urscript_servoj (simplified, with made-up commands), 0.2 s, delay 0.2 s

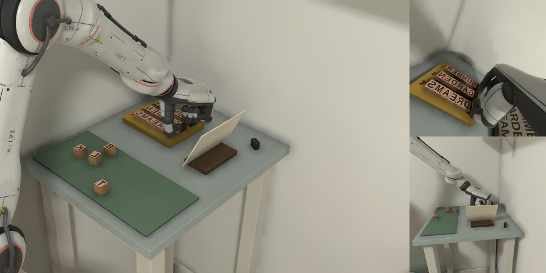R joints -5 19 110 -59 14 65, 723 38 23, 13 1 -99, 97 -20 13, 6, tips 24 47 155, 25 86 157, 9 63 96, -14 58 85, -30 57 77. Torso joints 386. Camera -270 -539 769, 74 38 -55, 49 -87 6
servoj([-0.0816, 0.3399, 1.9239, -1.0318, 0.2364, 1.1365])
rq_move(244)
set_thumb([0.024, 0.047, 0.155])
set_index([0.025, 0.086, 0.157])
set_middle([0.009, 0.063, 0.096])
set_ring([-0.014, 0.058, 0.085])
set_little([-0.030, 0.057, 0.077])
set_torso([0.386])

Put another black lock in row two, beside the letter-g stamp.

servoj([-0.0821, 0.3401, 1.9240, -1.0342, 0.2364, 1.1389])
set_thumb([0.024, 0.046, 0.155])
set_index([0.025, 0.087, 0.157])
set_ring([-0.014, 0.058, 0.084])
set_little([-0.030, 0.057, 0.076])
